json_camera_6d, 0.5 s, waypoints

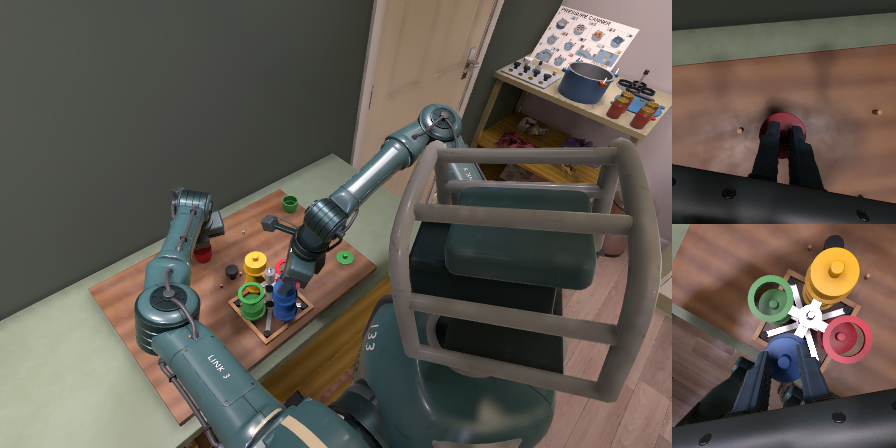R -109 123 824, -43 62 65, 7 -69 72, 26. L -344 50 995, -24 42 87, 90 -25 37, 11. Base. Camera 849, 9 -70 -71
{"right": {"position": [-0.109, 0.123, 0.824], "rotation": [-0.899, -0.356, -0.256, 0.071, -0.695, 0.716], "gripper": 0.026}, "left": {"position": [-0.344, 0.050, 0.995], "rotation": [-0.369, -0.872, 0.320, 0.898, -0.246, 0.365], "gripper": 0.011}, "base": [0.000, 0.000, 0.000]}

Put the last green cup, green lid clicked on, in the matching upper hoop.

{"right": {"position": [-0.073, 0.077, 0.843], "rotation": [-0.889, -0.405, -0.213, 0.142, -0.688, 0.712], "gripper": 0.026}, "left": {"position": [-0.345, 0.073, 1.015], "rotation": [-0.369, -0.860, 0.351, 0.901, -0.238, 0.364], "gripper": 0.000}, "base": [0.000, 0.000, 0.000]}
